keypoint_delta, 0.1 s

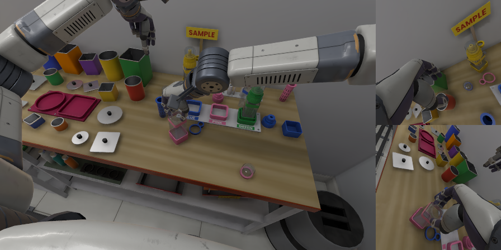R -36 398 360, 0 100 1, -76 0 65, 31, tips 14 23 124, 24 68 125, 6 69 125, -10 43 56, -22 41 51. L -135 286 573, -1 100 0, -6 0 -100, 48, tips 15 -15 124, 24 -78 125, 6 -79 125, -10 -40 66, -21 -39 59. Base. Camera 531, 0 78 62, 100 0 0

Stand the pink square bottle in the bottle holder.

R501521500489500510511500490t503528491i498485495m500487495r500500500l500500500 L500501502499500503499501494t500500500i500500500m500500500r500500500l500500500
